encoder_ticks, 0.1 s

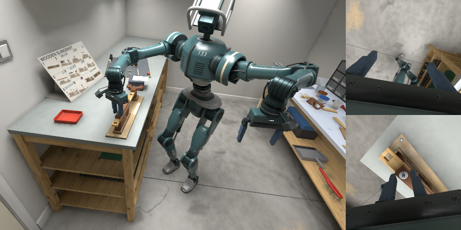R joints 82 12 -80 62 -101 94 36, 568 -65 122, 0 0 -100, 22 -98 -1, 31. L joints 9 107 -3 93 -73 95 -133, 353 535 268, -1 0 -100, 71 -71 -1, 110. Torso joints 427. Base. Camera 931 649 690, -60 -55 -58, -73 68 10
2983,2190,1142,2752,904,3115,2457,31,2150,3269,2009,3107,1220,3132,533,110,427,0,0,2048

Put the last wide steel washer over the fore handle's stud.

3001,2221,1153,2796,919,3142,2469,35,2151,3269,2009,3108,1220,3132,534,110,427,0,0,2048
